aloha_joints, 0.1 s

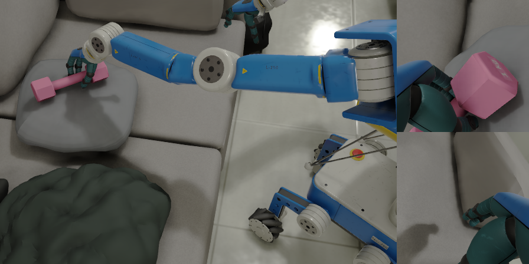R joints 76 38 -87 100 -139 69 -89, 591 -18 604, 0 0 -100, 100 0 0, 96, tips 15 -12 123, 21 106 124, 4 106 125. L joints 60 35 -21 25 33 -46 -16, 788 464 605, 2 37 -93, -100 8 2, 14, tips 15 -34 123, 20 -60 124, 4 -66 125. Torso joints 350. Base. Camera -102 917 1577, 42 -45 -79, -73 -68 -1
[1.050, 0.608, -0.371, 0.430, 0.574, -0.796, -0.286, 0.15, 0.015, -0.034, 0.123, 0.020, -0.060, 0.124, 0.004, -0.066, 0.125, 1.324, 0.666, -1.523, 1.739, -2.425, 1.210, -1.554, 1.00, 0.015, -0.012, 0.123, 0.021, 0.106, 0.124, 0.004, 0.106, 0.125, 0.350, 0.000, 0.000, 0.000]

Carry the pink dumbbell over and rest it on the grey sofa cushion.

[1.056, 0.602, -0.371, 0.413, 0.577, -0.788, -0.291, 0.52, 0.015, -0.016, 0.124, 0.022, -0.083, 0.125, 0.004, -0.080, 0.125, 1.324, 0.664, -1.523, 1.735, -2.423, 1.208, -1.557, 1.00, 0.015, -0.012, 0.123, 0.021, 0.106, 0.124, 0.004, 0.106, 0.125, 0.350, 0.000, 0.000, 0.000]
